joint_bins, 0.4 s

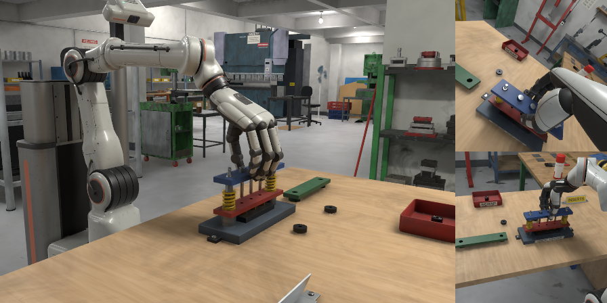R joints 5 -23 115 -7 60 -24, 505 14 991, 0 8 -100, 100 0 0, 41, tips 22 34 177, 30 97 179, 6 95 178, -18 93 173, -39 92 155. Torso joints 296. Base. Camera 905 -801 1202, -49 85 -19, 86 50 1

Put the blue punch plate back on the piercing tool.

128 128 137 133 117 129 50 128 128 128 128 128 128 128 128 128 128 128 128 128 128 128 128 128 128 128
